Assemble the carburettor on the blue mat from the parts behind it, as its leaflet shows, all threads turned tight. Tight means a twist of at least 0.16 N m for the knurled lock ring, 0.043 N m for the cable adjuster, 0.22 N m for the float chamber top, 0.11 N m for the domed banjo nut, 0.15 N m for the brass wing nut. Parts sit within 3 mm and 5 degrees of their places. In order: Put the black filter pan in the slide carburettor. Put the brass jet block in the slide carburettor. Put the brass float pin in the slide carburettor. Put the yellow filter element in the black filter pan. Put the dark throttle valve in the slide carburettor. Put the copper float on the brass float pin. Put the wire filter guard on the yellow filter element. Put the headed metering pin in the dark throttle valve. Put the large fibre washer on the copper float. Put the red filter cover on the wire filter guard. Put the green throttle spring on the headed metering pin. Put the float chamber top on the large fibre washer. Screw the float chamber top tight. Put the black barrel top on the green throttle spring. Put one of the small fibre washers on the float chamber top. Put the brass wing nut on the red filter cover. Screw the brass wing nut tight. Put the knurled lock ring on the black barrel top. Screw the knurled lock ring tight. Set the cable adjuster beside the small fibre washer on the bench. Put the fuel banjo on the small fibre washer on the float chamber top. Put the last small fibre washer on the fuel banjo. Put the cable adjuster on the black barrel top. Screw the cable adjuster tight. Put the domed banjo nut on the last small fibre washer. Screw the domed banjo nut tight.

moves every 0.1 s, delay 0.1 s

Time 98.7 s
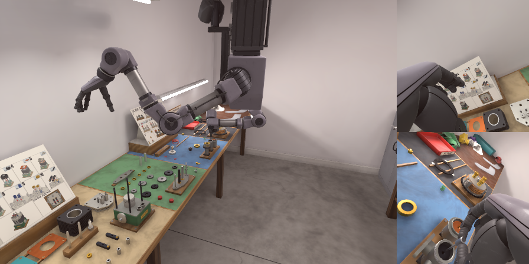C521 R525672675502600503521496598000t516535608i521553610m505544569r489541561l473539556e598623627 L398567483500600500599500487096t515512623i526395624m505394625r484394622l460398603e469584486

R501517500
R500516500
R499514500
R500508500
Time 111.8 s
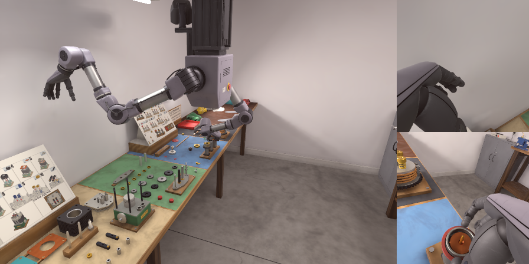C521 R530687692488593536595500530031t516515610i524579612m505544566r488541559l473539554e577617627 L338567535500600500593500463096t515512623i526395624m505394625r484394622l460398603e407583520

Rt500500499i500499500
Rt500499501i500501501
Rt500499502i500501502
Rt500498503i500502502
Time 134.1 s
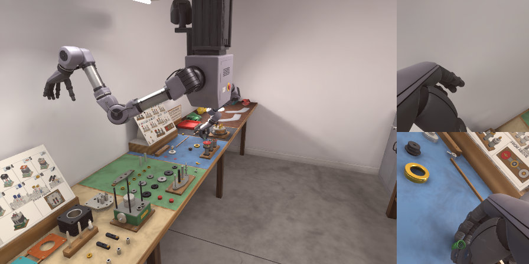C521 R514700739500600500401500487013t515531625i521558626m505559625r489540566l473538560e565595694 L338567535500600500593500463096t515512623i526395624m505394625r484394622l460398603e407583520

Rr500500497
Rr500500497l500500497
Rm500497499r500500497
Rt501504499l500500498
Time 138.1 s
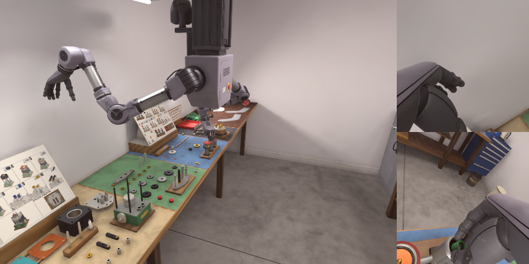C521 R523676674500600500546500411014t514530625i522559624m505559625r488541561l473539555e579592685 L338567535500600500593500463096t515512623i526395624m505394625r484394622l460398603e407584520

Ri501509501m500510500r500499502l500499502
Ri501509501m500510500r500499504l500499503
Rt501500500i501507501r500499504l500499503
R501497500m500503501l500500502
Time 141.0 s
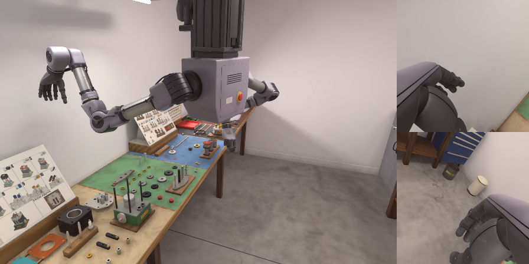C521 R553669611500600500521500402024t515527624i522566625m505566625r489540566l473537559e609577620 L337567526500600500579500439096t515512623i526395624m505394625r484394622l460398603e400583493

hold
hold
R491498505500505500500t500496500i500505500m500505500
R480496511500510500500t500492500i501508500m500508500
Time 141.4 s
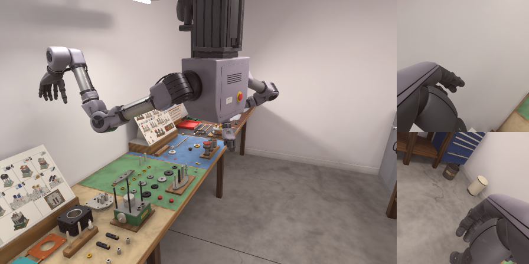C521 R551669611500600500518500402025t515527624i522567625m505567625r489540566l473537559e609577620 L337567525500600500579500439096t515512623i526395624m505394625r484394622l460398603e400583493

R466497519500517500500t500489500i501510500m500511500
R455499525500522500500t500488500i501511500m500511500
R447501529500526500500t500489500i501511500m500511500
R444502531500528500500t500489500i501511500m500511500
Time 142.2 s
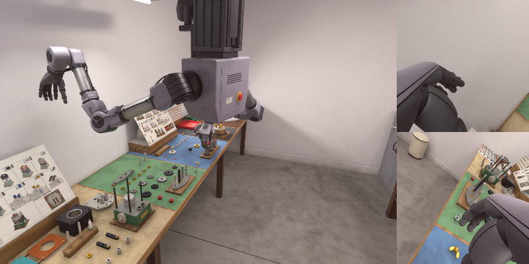C521 R508670636500600499447499415069t515505624i524589625m505589625r489540566l473537559e583613612 L337567525500600500579500439096t515512623i526395624m505394625r484394622l460398603e400584493

R444507532501529500500
R443508532501529500500
R442509533501529500500
R443511532502529500500
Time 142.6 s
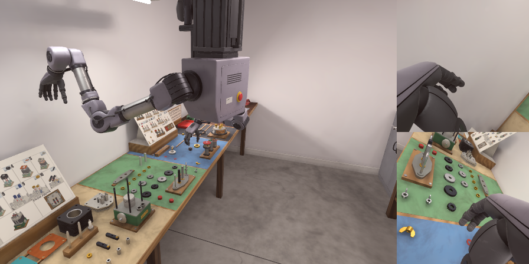C521 R484673650500600498417499445070t515504624i524589625m505589625r489540566l473537559e559622610 L337567525500600500579500439096t515512623i526395624m505394625r484394622l460398603e400584493

R443513532502529500500
R445515531502529500500
R449519531502528500500
R454523527502525500500
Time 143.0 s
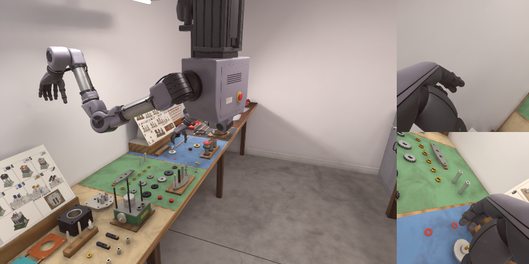C521 R460679663500600498401500484070t515504624i524589625m505589625r489540566l473537559e534624609 L337567525500600500579500439096t515512623i526395624m505394625r484394622l460398603e400584493

R467525520502519500500
R482522511502512500500
R495515505502506500500
hold
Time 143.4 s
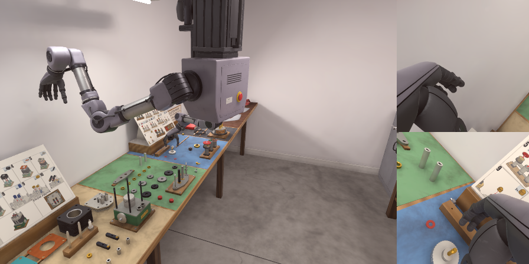C521 R450687669500600499400500504070t515504624i524589625m505589625r489540566l473537559e522621609 L337567525500600500579500439096t515512623i526395624m505394625r484394622l460398603e400584493

hold
hold
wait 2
R501501501
R501501502
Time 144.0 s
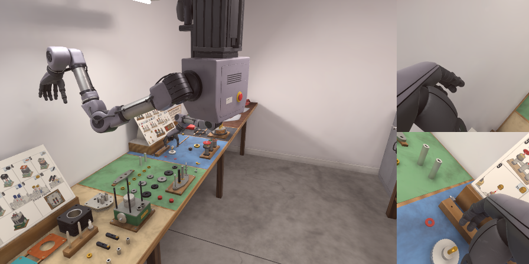C521 R450688669500600500400500504070t515504624i524589625m505589625r489540566l473537559e522621609 L337567525500600500579500439096t515512623i526395624m505394625r484394622l460398603e400583493

hold
hold
hold
R499510500
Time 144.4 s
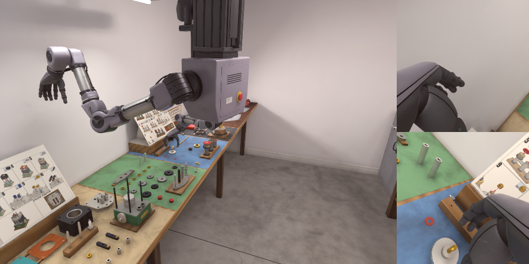C521 R450688669500600500400500504070t515504624i524589625m505589625r489540566l473537559e522621609 L337567525500600500579500439096t515512623i526395624m505394625r484394622l460398603e400583493

R498520500500501499500
R498525499
R499524500
R500519500
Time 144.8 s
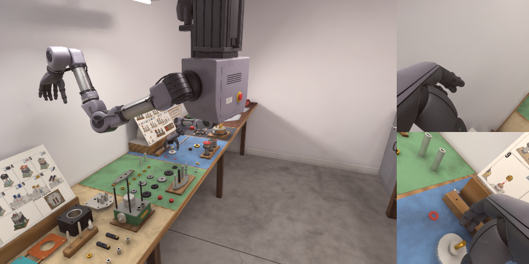C521 R450697669501600500400501505070t515504624i524589625m505589625r489540566l473537559e517618611 L337567525500600500579500439096t515512623i526395624m505394625r484394622l460398603e400584493

R500514500
R500507500
hold
hold
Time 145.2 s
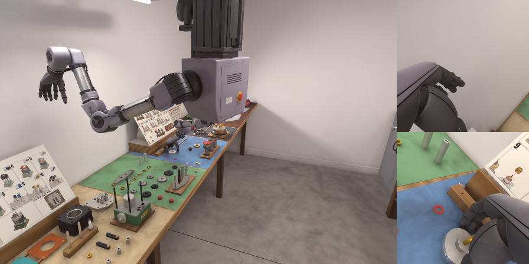C521 R450701669501600500400501505070t515504624i524589625m505589625r489540566l473537559e515616612 L337567525500600500579500439096t515512623i526395624m505394625r484394622l460398603e400584493

Rt500504500i500498500m500498500
Rt500507500i500495500m500495500
hold
Rt500506500i500495500m500495500
Rt500505500i500495500m500495500
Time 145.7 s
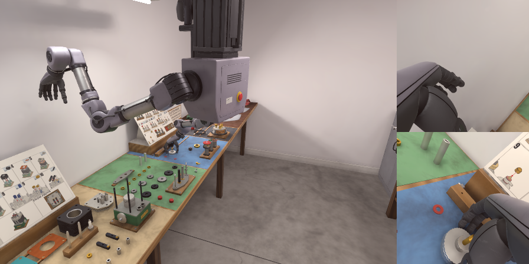C521 R450701669501600500400501505058t515511624i524584625m505584625r489540566l473537559e515616612 L337567525500600500579500439096t515512623i526395624m505394625r484394622l460398603e400583493

Rt500505500i500495500m500495500
Ri500495500m500495500
Rt500499500i500499500m500499500
Rt500505500i500498500m500498500
Rt500511499i500496500m500496499r500500497l500500498
Rt501516498i500494499m500494498
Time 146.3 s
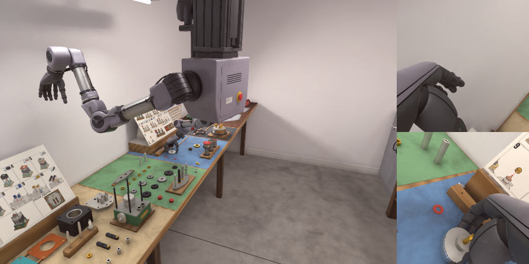C521 R450701669501600500400501505051t515514624i523580626m505580626r489540565l473537559e515616612 L337567525500600500579500439096t515512623i526395624m505394625r484394622l460398603e400583493

Rr500500497l500500497
Rt501515498i499492499m500492498r500500497
Rl500500498
Rr500500497l500500498
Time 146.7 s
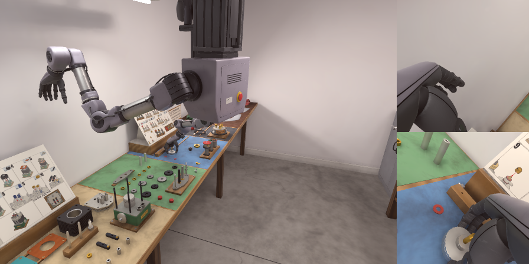C521 R450701669501600500400501505049t515515624i523579625m505580625r489540561l473537556e515616612 L337567525500600500579500439096t515512623i526395624m505394625r484394622l460398603e400583493

Rm500492499r500500497l500500498
hold
Rt502515498r500501497l500501498
R499500499
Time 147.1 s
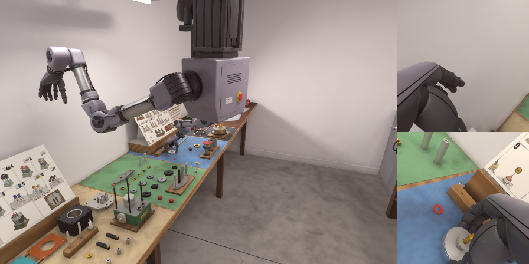C521 R450701669501600500400501505049t515515624i523579625m505579625r488540558l473538554e515616612 L337567525500600500579500439096t515512623i526395624m505394625r484394622l460398603e400583493

hold
Rr500501499l500501498
hold
hold
R502490501500499500500
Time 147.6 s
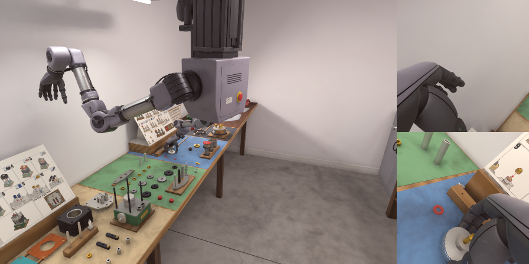C521 R449701669501600500400501505049t515515624i523579625m505579625r488542556l472539551e515617612 L337567525500600500579500439096t515512623i526395624m505394625r484394622l460398603e400583493

R506479502500498500500
R518471506500496500500
R531469509499493500500
R545471514499491500500
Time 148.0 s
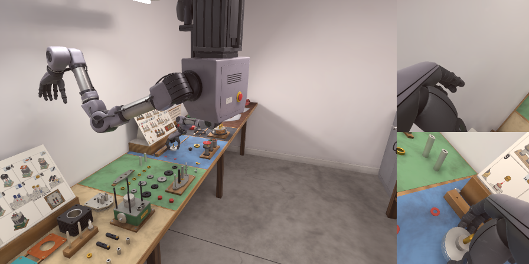C521 R457690671501600500400501499049t515515624i523579625m505579625r488542556l472539551e526621611 L337567525500600500579500439096t515512623i526395624m505394625r484394622l460398603e400583493

R556474517500490500500
R563479518500489500500
R562483518499488500500
R563486520499488500500
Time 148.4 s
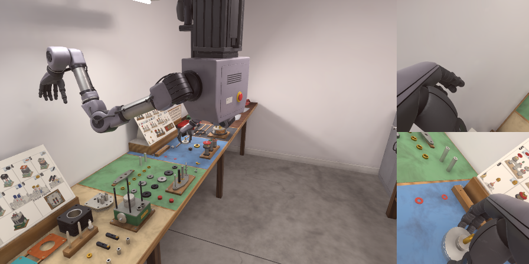C521 R482681678501600501402501482049t515515624i523579625m505579625r488542556l472539551e549618619 L337567525500600500579500439096t515512623i526395624m505394625r484394622l460398603e400583493

R564488520499489500500
R565491519499489500500
R565492520499488500500
R564495520499489500500
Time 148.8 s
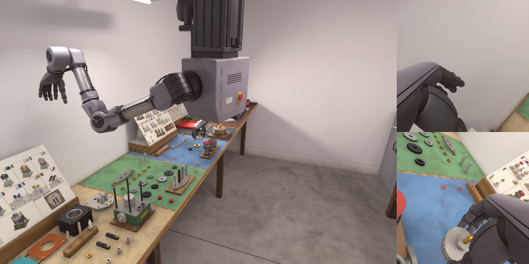C521 R509676686501600500406501466049t515515624i523579625m505579625r488542556l472539551e566607628 L337567525500600500579500439096t515512623i526395624m505394625r484394622l460398603e400583493

R560497519500490500500
R547500514500492500500
R531503509500494500500
R515503504
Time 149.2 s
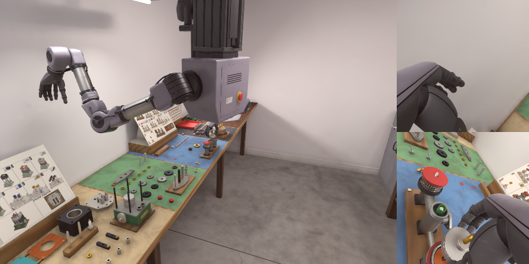C521 R529676692500600500411500455049t515515624i523579625m505579625r488542556l472539551e570600634 L337567525500600500579500439096t515512623i526395624m505394625r484394622l460398603e400583493

hold
hold
hold
R499504500
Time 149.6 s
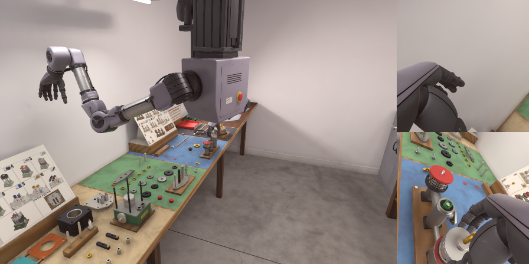C521 R531676693500600500411500454049t515515624i523579625m505579625r488542556l472539551e569600634 L337567525500600500579500439096t515512623i526395624m505394625r484394622l460398603e400583493

R499507500
R499509499
R500508500
R500508500
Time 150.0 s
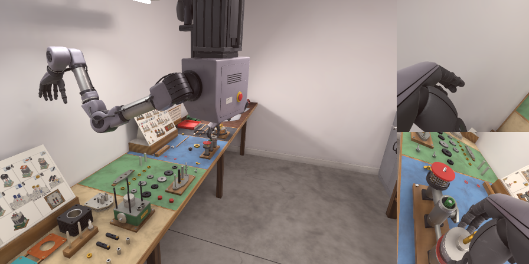C521 R530680692500600500411500454049t515515624i523579625m505579625r488542556l472539551e566601634 L337567525500600500579500439096t515512623i526395624m505394625r484394622l460398603e400584493

R500507500
R500504500
hold
hold
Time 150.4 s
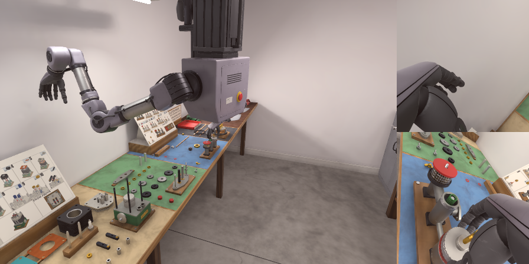C521 R531681693500600500411500454049t515515624i523579625m505579625r488542556l472539551e564602634 L337567526500600500579500439096t515512623i526395624m505394625r484394622l460398603e400583493

R501502501500522499500
R501502501500545499500
R501501499500550500500
R500502499501546501500
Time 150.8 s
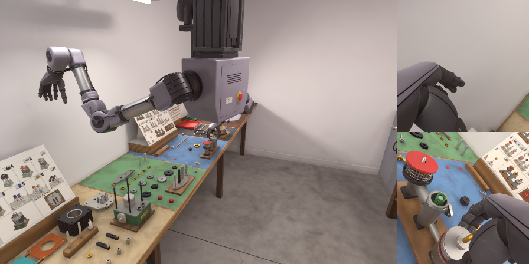C521 R531682693502600499400502502049t516515624i523580625m505579625r488542556l472539551e583600627 L337567525500600500579500439096t515512623i526395624m505394625r484394622l460398603e400583492

R500502499501543501500
R500501499500540501500
R500502499500538501500
R499502499501537500500
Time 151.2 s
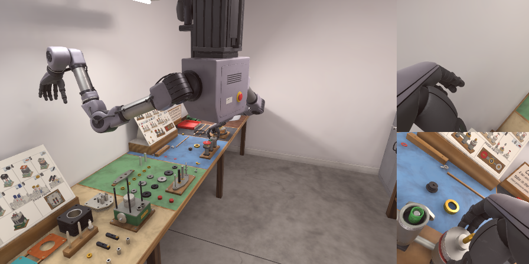C521 R531682693501600499418502558049t516515624i523579625m505579625r488542556l472539551e593601619 L337567525500600500579500439096t515512623i526395624m505394625r484394622l460398603e400584493

R499501499501538500500t500515498r500501500l500501500
R499501499501540500500
R499502499501545500500
R499502499501551500500
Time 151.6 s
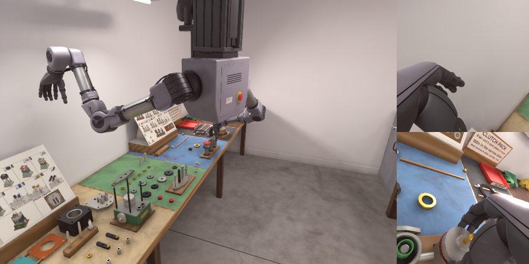C521 R530682692500600499465501594049t514515624i523579625m505579625r488543556l472540551e589610609 L337567526500600500579500439096t515512623i526395624m505394625r484394622l460398603e400584493

R499502500501555500500
R499502500500557500500
R499501500500556500500
R499501500500556499500
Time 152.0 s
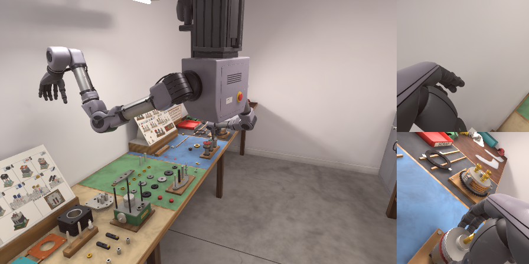C521 R530682693499600500544501590049t514515624i523579625m505579625r488543556l472540551e570622605 L337567526500600500579500439096t515512623i526395624m505394625r484394622l460398603e400584493

R499502500500556499500
R499502500500556499500
R499501500499555499500t504515498
R499501500499555499500
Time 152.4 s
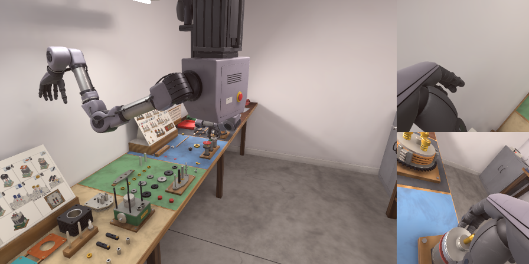C521 R530682693499600500595501530049t513515624i523579625m505579625r488543556l472540551e547622614 L337567525500600500579500439096t515512623i526395624m505394625r484394622l460398603e400584493

R499501500500555499500
R499501500500553500500
R499501500500540500500
R499501500499519500500
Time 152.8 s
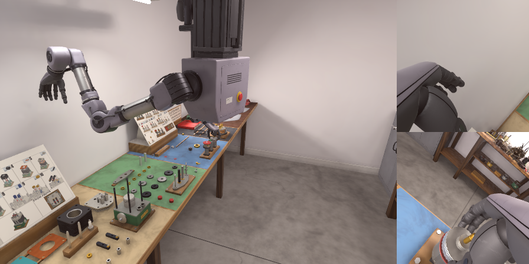C521 R530682693500600501592501460049t514516624i523579625m505580625r488543556l472540551e530610628 L337567526500600500579500439096t515512623i526395624m505394625r484394622l460398603e400584493

hold
R499501500500501500500
hold
hold
R499501500500502500500t502507499i500496499m500496499
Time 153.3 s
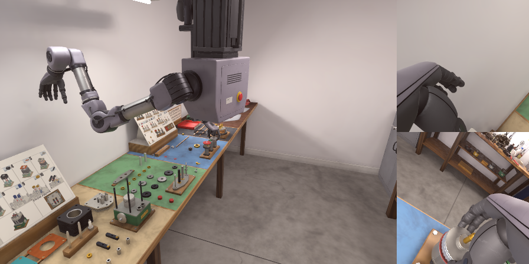C521 R530682693500600500590500456049t515516624i523580625m505580625r488543556l472540551e528608629 L337567525500600500579500439096t515512623i526395624m505394625r484394622l460398603e400584493

R499501500500503500500t499500500i500499500m500499500
R499501500500503501500t500499500i500501500m500501500
R500501500500500501500t500499500
R500501500500483500500t500499500i500501500m500501500
